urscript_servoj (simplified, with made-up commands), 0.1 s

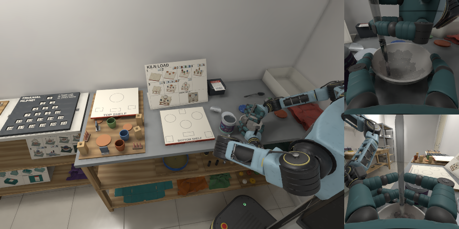R joints 33 67 -76 94 4 56 133, 407 -155 142, 21 98 0, 98 -21 0, 4, tips 19 -11 109, 19 10 107, -19 10 107, -19 -10 108. L joints 59 0 -128 86 -46 -56 -146, 375 -190 51, 60 -77 -21, -79 -62 0, 112, tips 18 66 131, 19 -66 131, -19 -67 131, -19 67 131. Torso joints 803. Base. Camera 101 667 918, 53 -45 -72, -63 -78 2
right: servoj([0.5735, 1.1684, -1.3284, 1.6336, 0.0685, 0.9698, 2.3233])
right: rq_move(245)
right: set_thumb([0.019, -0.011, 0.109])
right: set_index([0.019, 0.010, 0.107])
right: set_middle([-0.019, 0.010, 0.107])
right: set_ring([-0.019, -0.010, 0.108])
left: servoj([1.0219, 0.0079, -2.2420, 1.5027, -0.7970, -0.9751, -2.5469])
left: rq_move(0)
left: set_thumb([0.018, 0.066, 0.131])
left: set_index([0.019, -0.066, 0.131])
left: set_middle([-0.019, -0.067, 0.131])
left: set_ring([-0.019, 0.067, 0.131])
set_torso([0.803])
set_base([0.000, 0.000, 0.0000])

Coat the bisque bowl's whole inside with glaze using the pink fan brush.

right: servoj([0.5252, 1.2249, -1.3304, 1.6831, 0.0908, 0.9868, 2.2699])
right: rq_move(255)
right: set_thumb([0.019, -0.005, 0.104])
right: set_index([0.019, 0.001, 0.102])
right: set_middle([-0.019, 0.002, 0.102])
right: set_ring([-0.019, -0.001, 0.101])
left: servoj([1.0210, 0.0067, -2.2431, 1.4994, -0.7940, -0.9715, -2.5473])
left: set_thumb([0.017, 0.065, 0.130])
left: set_index([0.019, -0.065, 0.132])
left: set_middle([-0.019, -0.066, 0.131])
left: set_ring([-0.019, 0.066, 0.131])
